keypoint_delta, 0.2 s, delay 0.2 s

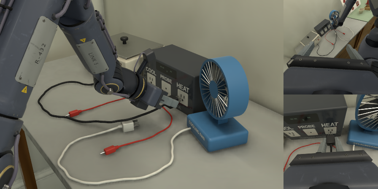R 57 462 851, 67 58 47, 57 0 -82, 27. L -499 137 851, 89 46 -1, -18 34 -92, 110. Camera 1347, -2 46 89, 100 4 0

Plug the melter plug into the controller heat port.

R509500506515500478484501522 L500500500500500500500500499
